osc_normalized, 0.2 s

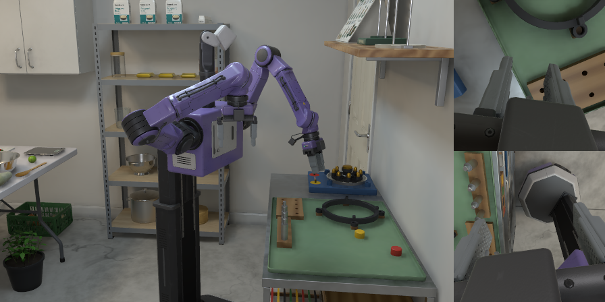R 345 -295 359, 0 0 -100, -81 -59 0, 94. L 463 186 158, 29 -5 -96, -19 -98 -1, 38. Base. Camera 1026 -1559 705, -48 84 -25, 87 49 0

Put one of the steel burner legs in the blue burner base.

[0.000, 0.000, 0.000, 0.000, 0.000, 0.000, -1.00, -0.041, -0.290, -0.014, 0.019, 0.049, -0.211, 0.20, 0.000, 0.000, 0.000]
